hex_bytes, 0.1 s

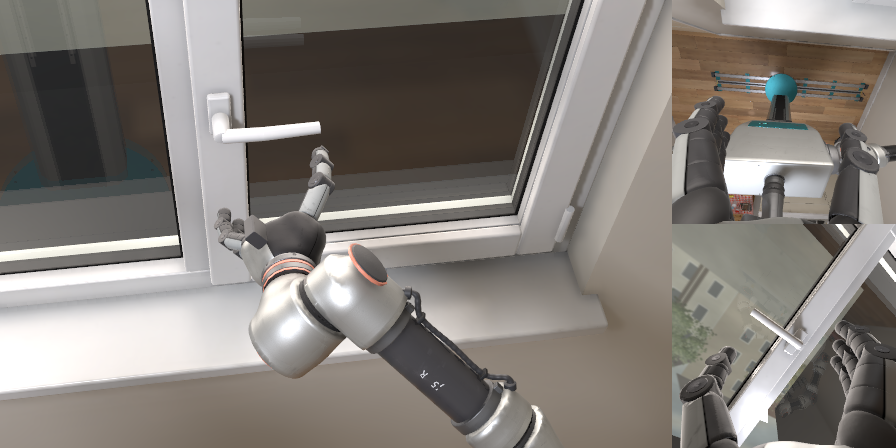R -25 948 724, -11 32 94, -70 65 -30, 114, tips 0 -67 145, 23 65 146, 0 65 146, -23 65 146. L -378 761 492, 0 100 0, 99 0 15, 126, tips 0 76 145, 23 -74 147, 0 -74 147, -23 -74 147. Camera 2381, 3 81 59, 100 -4 0

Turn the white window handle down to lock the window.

80D80189B85774B7A8188800800800800800800800800800800800800801801800800800801000800800800800800800800800800800800800
